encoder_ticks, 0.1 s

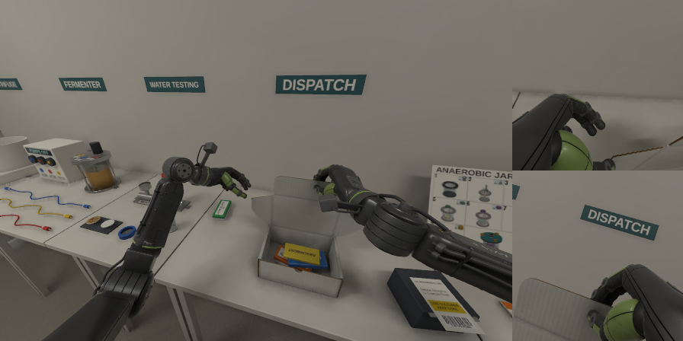R joints 85 39 -76 119 15 -61 93, 564 -28 1084, 61 44 -66, 73 -1 68, 0, tips 17 45 121, 23 60 125, 6 57 124, -10 43 56, -22 42 51. L joints 48 28 -6 96 57 -84 46, 591 197 1018, 12 -73 -67, -99 -15 -1, 39, tips 15 -20 125, 24 -74 126, 6 -74 126, -10 -40 66, -21 -39 60. Torso joints 341. Base. Camera 111 25 1341, 87 24 -44, 27 -96 0
3012,2497,1180,3402,2222,1354,3104,0,17,45,121,23,60,125,6,57,124,-10,43,56,-22,42,51,2593,2366,1977,3140,2692,1090,2576,39,15,-20,125,24,-74,126,6,-74,126,-10,-40,66,-21,-39,60,341,0,0,2048

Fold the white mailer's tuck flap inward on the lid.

2937,2508,1170,3437,2027,1370,3148,0,17,52,118,22,52,123,5,51,122,-11,42,56,-22,42,51,2593,2366,1977,3138,2692,1091,2575,39,15,-20,125,24,-74,125,6,-74,126,-10,-40,66,-21,-39,60,342,0,0,2048
